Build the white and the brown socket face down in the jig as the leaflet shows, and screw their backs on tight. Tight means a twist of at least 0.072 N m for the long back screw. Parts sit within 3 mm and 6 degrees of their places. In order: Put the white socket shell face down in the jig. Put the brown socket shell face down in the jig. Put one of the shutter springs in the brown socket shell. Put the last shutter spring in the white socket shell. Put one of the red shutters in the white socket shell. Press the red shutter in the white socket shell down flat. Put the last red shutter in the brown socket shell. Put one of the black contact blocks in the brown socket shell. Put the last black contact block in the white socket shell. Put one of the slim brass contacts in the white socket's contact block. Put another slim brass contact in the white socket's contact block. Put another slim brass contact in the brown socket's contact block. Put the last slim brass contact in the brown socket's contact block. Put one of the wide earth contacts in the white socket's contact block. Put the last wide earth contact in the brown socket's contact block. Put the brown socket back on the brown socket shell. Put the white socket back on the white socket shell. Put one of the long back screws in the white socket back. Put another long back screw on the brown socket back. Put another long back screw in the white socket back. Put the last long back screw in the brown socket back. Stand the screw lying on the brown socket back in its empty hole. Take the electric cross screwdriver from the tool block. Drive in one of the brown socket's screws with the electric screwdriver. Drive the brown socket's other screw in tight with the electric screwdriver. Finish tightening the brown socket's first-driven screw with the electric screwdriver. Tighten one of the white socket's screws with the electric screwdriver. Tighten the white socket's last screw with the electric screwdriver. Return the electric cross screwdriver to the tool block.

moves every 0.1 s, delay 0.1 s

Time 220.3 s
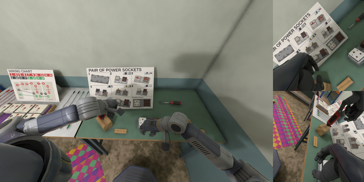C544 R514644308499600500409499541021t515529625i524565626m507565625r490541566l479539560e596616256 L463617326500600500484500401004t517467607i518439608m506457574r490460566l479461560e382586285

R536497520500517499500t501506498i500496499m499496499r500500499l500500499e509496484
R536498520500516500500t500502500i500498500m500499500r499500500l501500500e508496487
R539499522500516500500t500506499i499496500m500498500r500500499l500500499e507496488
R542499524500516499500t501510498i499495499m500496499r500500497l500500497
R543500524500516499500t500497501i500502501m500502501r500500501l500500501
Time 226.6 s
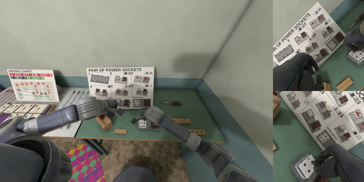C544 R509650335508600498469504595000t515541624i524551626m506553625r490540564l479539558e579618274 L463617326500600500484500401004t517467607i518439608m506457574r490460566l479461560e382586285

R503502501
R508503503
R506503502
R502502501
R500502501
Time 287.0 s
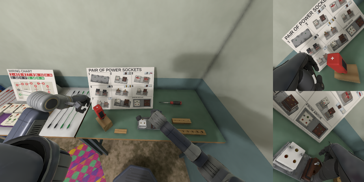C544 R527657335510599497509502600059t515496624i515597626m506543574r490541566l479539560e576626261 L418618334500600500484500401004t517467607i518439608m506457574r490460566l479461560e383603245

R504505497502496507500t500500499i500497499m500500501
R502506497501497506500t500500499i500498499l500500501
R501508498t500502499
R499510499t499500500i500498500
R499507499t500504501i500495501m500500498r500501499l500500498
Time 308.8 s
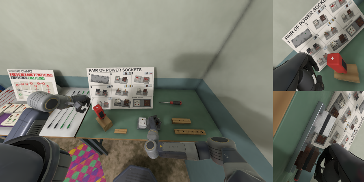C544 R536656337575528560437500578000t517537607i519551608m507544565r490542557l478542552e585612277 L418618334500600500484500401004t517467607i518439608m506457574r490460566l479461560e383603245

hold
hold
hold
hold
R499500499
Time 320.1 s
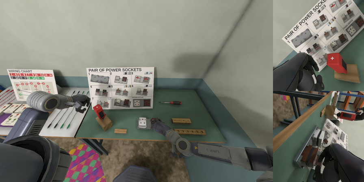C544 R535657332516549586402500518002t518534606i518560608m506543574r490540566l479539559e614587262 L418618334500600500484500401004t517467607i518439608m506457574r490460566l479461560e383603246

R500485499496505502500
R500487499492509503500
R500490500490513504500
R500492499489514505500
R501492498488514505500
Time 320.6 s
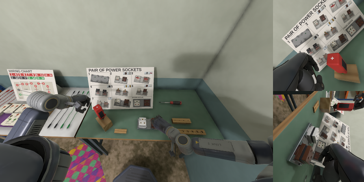C544 R536651332525560576406498533006t518532606i518563608m506543574r490540566l479539559e614581267 L418618334500600500484500401004t517467607i518439608m506457574r490460566l479461560e383603246

R502491498488514505500
R502491499489514505500
R502492500489514505500e494485515
R501494499491511503500e494486514
R500496499495506501500
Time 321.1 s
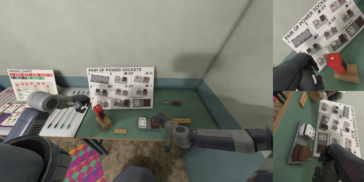C544 R538647331535576555417499555006t518532606i518563608m506543574r490540566l479539559e611574275 L418618334500600500484500401004t517467607i518439608m506457574r490460566l479461560e383603246

hold
hold
hold
Rt500497504i499503505
Rt500487513i497515514
Rt501473517i497531516
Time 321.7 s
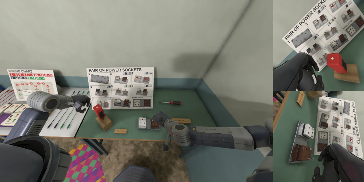C544 R538647331537579549420500559010t518529609i517565612m506543574r490540566l479539559e611572277 L418618334500600500484500401004t517467607i518439608m506457574r490460566l479461560e383603245

Rt500464512i498535509
Rt499474505i501522502
Rt497485499i501511498
Rt498494498
hold
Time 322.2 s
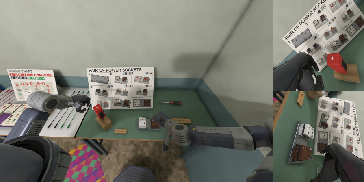C544 R538647331537579549420500559067t517491624i515604624m506543574r490540566l479539559e611572277 L418618334500600500484500401004t517467607i518439608m506457574r490460566l479461560e383603245

R499500499500501501500t499503501i499497501
R499499500498505505500t499509501i499489502
R499498502496509509500i500488501
R500499502494512511500t500505500i500495500
R500499502494513512500t500504500i500497500
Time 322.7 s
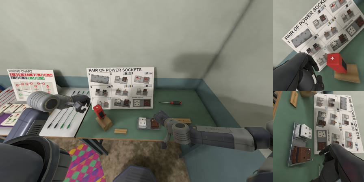C544 R538647331533584543426496567056t515498625i515594625m506543574r490540566l479539559e611574275 L418618334500600500484500401004t517467607i518439608m506457574r490460566l479461560e383603245

R500498502494513512500i500497500
R500498502494513512500t500507501i500492501m500500497r500500498l500500498
R500499502495513512500t500501500i500499500m499500500r500499500l500499500e503505494
R500499501495513512500i500502500m500500501r500500501l500500501
R500499501494512512500
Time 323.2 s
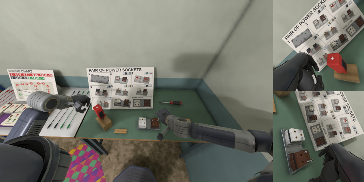C544 R538646332521594526446489584049t515502625i515590626m506543573r490540565l478539559e613577271 L418618334500600500484500401004t517467607i518439608m506457574r490460566l479461560e383603245

R500499502494512512500
R500500502494513512500
R500500501495513512500
R500500501495513512500
R501500501494513512500
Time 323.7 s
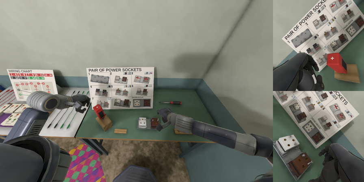C544 R538646333503599512471489595051t515501625i515592626m506543575r490540566l478539560e614582267 L418618334500600500484500401004t517467607i518439608m506457574r490460566l479461560e383603245

R501500501494513512500
R500500501494512512500e501507492
R500500500495512512500
R500502500495512512500
R498510501496509509500e497511496
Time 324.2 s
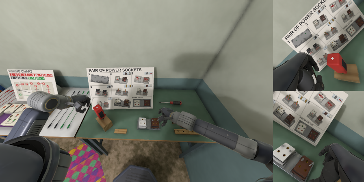C544 R538647333481598503496497600051t515501625i515592626m506543575r490540566l478539560e614588261 L418618334500600500483500401004t517467607i518439608m506457574r490460566l479461560e383603245

R496518502498505505500
R493524501499502502500
R493528500
R493524499
R495518498
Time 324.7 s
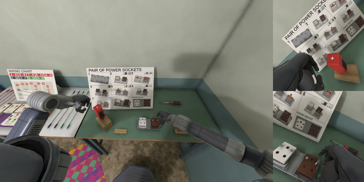C544 R536659334474597500503500600051t515501625i515592626m506543575r490540566l478539560e611596259 L418618334500600500484500401004t517467607i518439608m506457574r490460566l479461560e383603245

R497509499
hold
R499500499
hold
Rt500503500i500498500
R499499499t500504500i500497500
Rt500507500i500494500
R499499500t500501500i501500500
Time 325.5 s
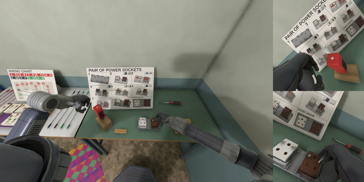C544 R535662334474597501503500600048t515503625i515590626m506543575r490540566l478539560e609600259 L418618334500600500484500401004t517467607i518439608m506457574r490460566l479461560e383603245

Rt500504500i500497500m500500498r500500498l501500498
Rt500504500i500497500m499500500r500499500l501500500
Rr500499500
Rt500503500i500496500m500500501r500500501l500500501
Rt500503500
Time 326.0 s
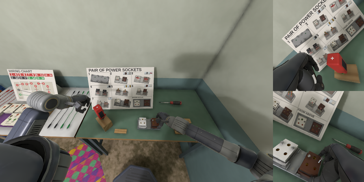C544 R535662334474597501503500600040t515509625i515585626m506543574r490540566l479539559e609600259 L418618334500600500484500401004t517467607i518439608m506457574r490460566l479461560e383603245

Rt500503500i500496500
Rt500502500i500498500m500500499r500500499l500500499
Rt500503500i500497500m500500497r500500497l500500498
Rt500504500i500496500l500500497
Rm500500497r500500497
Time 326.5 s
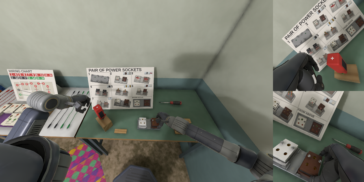C544 R535662334474597501503500600037t515511625i515582626m506543572r490540564l479539558e609600259 L418618334500600500484500401004t517467607i518439608m506457574r490460566l479461560e383603245

Rm500500497l500501498
Rr500501498
Rm500500498l501500499
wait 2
Rt500502500i500498500
Rt500501500i500499500l499500500
Rt500499500i500501500
Rt500497500i500503500
Rt500496500i500504500l501500500
Rt500493500i500507500m500500502r500500501l501500501
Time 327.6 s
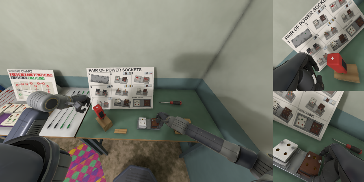C544 R535662334474597501503500600039t515510625i515584626m506543568r490541561l478540556e609600259 L418618334500600500484500401004t517467607i518439608m506457574r490460566l479461560e383603245

Rt500493500i500507500m500500504r500500502l501500502
Rm500500504
Rm500500503r500500502l500500502
Rm500500502r500500502l500500502
R499494499r500500502e502494505
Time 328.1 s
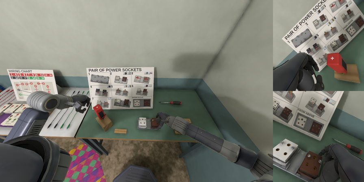C544 R535662334474597501503500600051t515502625i515592626m506543572r490541563l479540557e609600259 L418618334500600500484500401004t517467607i518439608m506457574r490460566l479461560e383603245

R499482499e505487507
R499473499r500499501l500499501
R498470499
R498475499
hold
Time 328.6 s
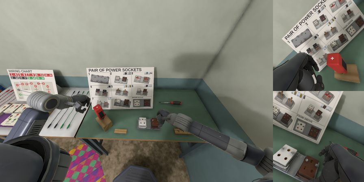C544 R535652334474597501503500600051t515501625i515592626m506543574r490540566l478539560e611594261 L418618334500600500484500401004t517467607i518439608m506457574r490460566l479461560e383603245

R499497499
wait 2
Ri501501500m500500501
Rt500497500i502504500m500501510
Rt500492500i505509500m499512533
Rt500489499i506511499m499541547
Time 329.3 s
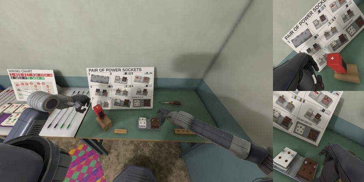C544 R535649334474597501503500600052t515501625i516593626m506543577r490540566l478539560e612593261 L418618334500600500484500401004t517467607i518439608m506457574r490460566l479461560e383603245

Rt501490498i506508498m500554536
Ri504504499m501546516
Rm501526502
Rt500499500
hold
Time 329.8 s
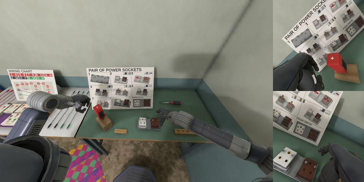C544 R535649334474597501503500600096t515488623i523604625m506602626r490540566l478539560e612593261 L418618334500600500484500401004t517467607i518439608m506457574r490460566l479461560e383603245

hold
R485492499500497499500t500512501i500492501m500492500 L500488504e491488514
R471483500500494498500i500488501m500488500 L500475509e486478525
R460476501501491497500t500513501i500487500m500488500e485488538 L500465514e484471534
R454473500501489496500t500511500i500489500m500488500e480485543 L501458517e486467539
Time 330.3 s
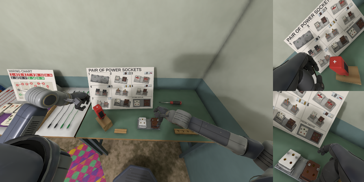C544 R529645335475597500499500600085t515497624i524597626m506598625r490540566l478539560e610592267 L418612336500600500484500401004t517467607i518439608m506457574r490460566l479461560e380598250

R451471499501488496500t500506500i500496500m500495500e474483545 L502454518e488463540
R450471500501488496500t500505500i500496500m500495500e470482543 L503454518e491462538
R450471500501488496500i500499500m500499500l501500499e467481541 L503454518
R450472500501487496500t500504500i500498500m500498500r500501498l501501498e465479537 L502454518
R450473500501487497500t500501500r500501500l500501500e461479533 L502454518
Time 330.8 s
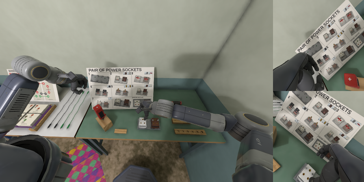C544 R504630335483599497477499597064t515508624i523587625m506587625r490540566l479539560e595582291 L420588346500600500484500401004t517467607i518439608m506457574r490460566l479461560e374579268

R450473500501487497500t500504500i500498500m500497500r500500499l500500499e459479529 L502456518
R450473499501488497500t500499500i500499500m500499500r500500501l500500501e457480525 L501463515
R450473499501490497500e455482521 L500472511
R449475499502490498500r500500501l500500501e454483517 L500485505
R449476499503489498500e456484512
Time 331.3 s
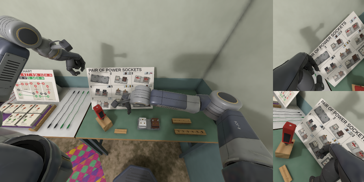C544 R477615335491599495455500589061t515509624i523585626m506585625r490541566l479539559e572570306 L422566355500600500484500401004t517467607i518439608m506457574r490460566l479461560e376562281

R448476500503489498500e453484509
R448477500502489497500
R448478499502488497500
R449480499503488498500
R455495499503489498500e459496496 L499500499
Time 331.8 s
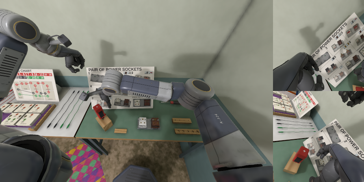C544 R450601335497600497437500578062t515509624i523585626m506586625r490540566l479539560e546561310 L422564356500600500484500401004t517467607i518439608m506457574r490460566l479461560e377560282

R463509499502491498500e467502495
R479522499501495499500e482510496
R493527500e494513499
R499518500e502510500
R500507499
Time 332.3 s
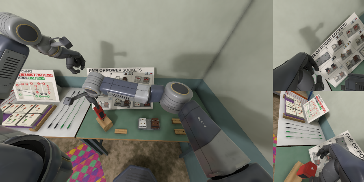C544 R434608335501600499427501569062t515508624i523585626m506586625r490540566l479539560e531563308 L422566356500600500484500401004t517467607i518439608m506457574r490460566l479461560e377561282

hold
hold
hold
hold
R501501499
R501501499 L500500498
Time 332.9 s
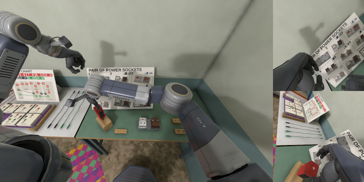C544 R434609335500600500427500569062t515508624i523585626m506586625r490540566l479539560e531564308 L422565356500600500484500401004t517467607i518439608m506457574r490460566l479461560e377561282

hold
hold
hold
R500509499
R501519500501500500500
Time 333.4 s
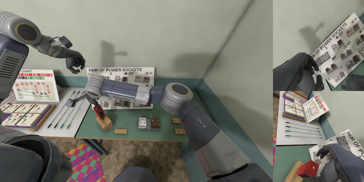C544 R434610335500600500427500569062t515508624i523585626m506586625r490540566l479539560e531564308 L422565356500600500484500401004t517467607i518439608m506457574r490460566l479461560e377561282

R501524500
R500524499
R500524499
R500521498e501509499
R500512498
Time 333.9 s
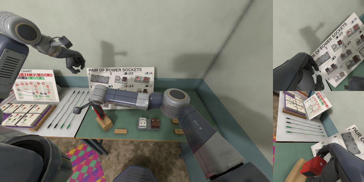C544 R435623336500600500427500569062t515508624i523585626m506586625r490540566l479539560e532571307 L422565356500600500484500401004t517467607i518439608m506457574r490460566l479461560e377561282

R500504499
hold
Rt500504500i500496500m500496500
Rt500505500m500495500
Rt500505500i500496500m500495500
Rt500504500i500495500m500495500
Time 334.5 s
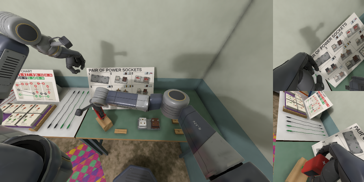C544 R435625336500600500427500569056t515511624i523582626m506582625r490540566l479539560e532572307 L422566356500600500484500401004t517467607i518439608m506457574r490460566l479461560e377561282

Rt500504500i500495500m500495500
Rt500504500i500495500m500495500
Rt500504500i500495500m500495500
Rt500504500i500495500m500495500
Rt500504500i500494500m501495500
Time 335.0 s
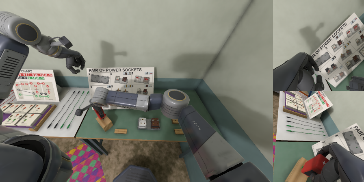C544 R435625335500600500427500569042t515517624i523575626m506575625r490540566l479539560e532572307 L422566356500600500484500401004t517467607i518439608m506457574r490460566l479461560e377561282

Rt499500500i500499500m501500500
Rt500512498i500494499m500495498r500500499l500500499
Rt502525494i499489497m499489496r500500497l501500497
Rt503533490i498484496m499485495
Rm499485495r500500497l501501497
Rt503533489i498482495m500483494r500500497
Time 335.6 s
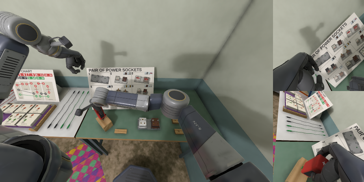C544 R435625335500600500427500569037t515520624i524572625m506572625r490540564l479539558e532572307 L422566356500600500484500401004t517467607i518439608m506457574r490460566l479461560e377561282

Rr500500497l500500498
Rr500500497l500500498
hold
Rr500501497l500501498
R499499498
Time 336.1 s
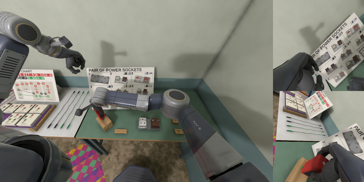C544 R435625335500600500427500569036t515521624i524571625m507572625r490540559l479540554e532572307 L422566356500600500484500401004t517467607i518439608m506457574r490460566l479461560e377561282

hold
Rr499501499l500501498
R499499499
hold
Rt504532489r500501499
R500492499
R500480499
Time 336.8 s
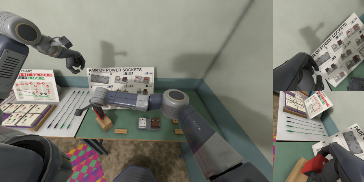C544 R435625335500600500427500569036t516521624i524571625m507572625r490542556l478542551e532572307 L422566356500600500484500401004t517467607i518439608m506457574r490460566l479461560e377561282

R500470498
R500464498e499481502
R500460499
R501458499
R511461499
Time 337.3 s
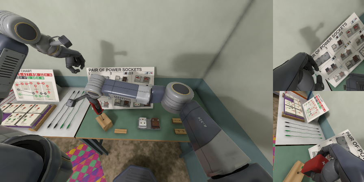C544 R435607335500600501427499569036t516521624i524571625m507571625r490543556l478542551e532564308 L422565356500600500484500401004t517467607i518439608m506457574r490460566l479461560e377561282

R528465499e524484505
R543474499500501499500e541488505
R551485499e547497504
R555493499499501500500e551504501
R555494500e553503497
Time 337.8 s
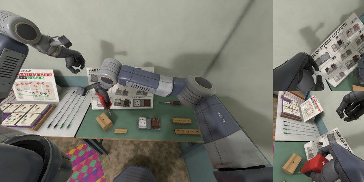C544 R454593336500600501428500570036t516521624i524571625m507571625r490543556l478542551e547558310 L422565356500600500484500401004t517467607i518439608m506457574r490460566l479461560e377562282

R555498499e551506493
R554497499500501499500e551505489
R554498499e551506485
R554499499499501500500e549510482
R554500499e546511478
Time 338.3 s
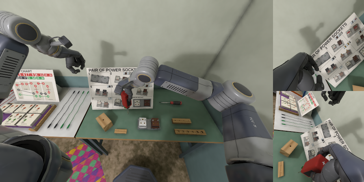C544 R484592336500600501429499571036t516521624i524571625m507571625r490543556l478542551e575559305 L422565356500600500484500401004t517467607i518439608m506457574r490460566l479461560e377561282

R554502499e545512474
R554503499500501499500e542512471
R554504499e538514469
R553504500e534515467
R552505500499501500500e530515466
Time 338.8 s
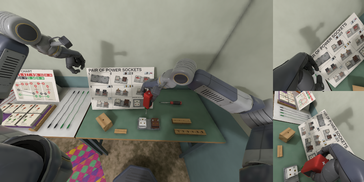C544 R515594336500600501430500572036t516521624i523571625m507571625r490543556l478542551e600566290 L422565356500600500484500401004t517467607i518439608m506457574r490460566l479461560e376561282

R546511499e525516467
R535521499
R522527499
R509529499
R502522499
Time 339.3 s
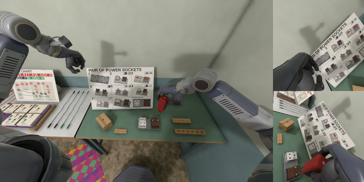C544 R534602336499600500431500572036t516521624i523571625m507571625r490543556l478542551e611576274 L422565356500600500484500401004t517467607i518439608m506457574r490460566l479461560e376561282

R499509499
hold
hold
Rt502533490m498484495
R499499499
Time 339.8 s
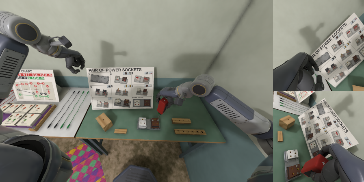C544 R535609336500600500431500572036t516520624i523571625m507571625r490543556l478542551e612580272 L422565356500600500484500401004t517467607i518439608m506457574r490460566l479461560e376561282

R499501500
R498504501
R498506501
R499506500
R499505499
